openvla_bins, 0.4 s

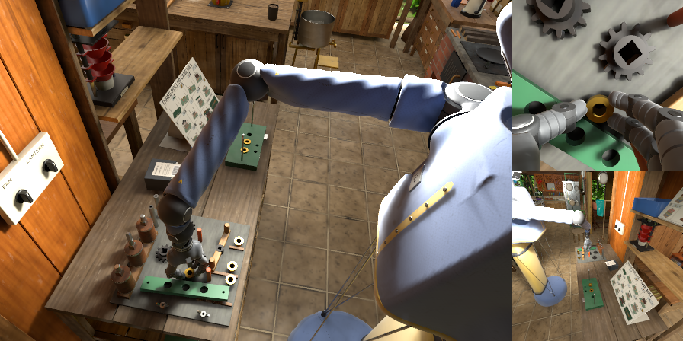R -232 349 1132, -5 68 73, 88 -31 36, 25, tips 0 -25 176, 15 22 177, -15 24 178. Base. Camera 1116, 7 -68 -73

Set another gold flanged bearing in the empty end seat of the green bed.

130 107 111 128 128 128 17 128 128 128 128 128 128 128 128 128 128 128 128
